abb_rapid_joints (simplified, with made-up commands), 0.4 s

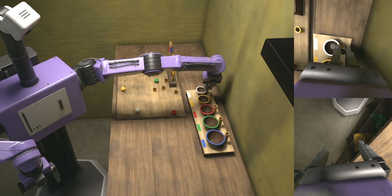R joints 158 40 38 133 -30 -76 81, 355 -161 182, 0 0 -100, 0 100 0, 94. L joints 107 42 -51 36 48 -83 -78, 372 787 82, -21 17 -96, 65 76 0, 19. Torso joints 695. Base. Camera 930 -194 1058, -52 49 -70, 68 73 0
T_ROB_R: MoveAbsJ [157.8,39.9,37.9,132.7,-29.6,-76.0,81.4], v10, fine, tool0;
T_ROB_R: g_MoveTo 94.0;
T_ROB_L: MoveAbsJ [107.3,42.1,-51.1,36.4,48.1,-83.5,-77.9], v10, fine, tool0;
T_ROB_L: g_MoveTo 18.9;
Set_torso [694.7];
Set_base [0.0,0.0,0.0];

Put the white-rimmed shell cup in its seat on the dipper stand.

T_ROB_L: MoveAbsJ [106.8,42.3,-50.7,36.2,48.0,-83.2,-78.0], v10, fine, tool0;
T_ROB_L: g_MoveTo 0.0;
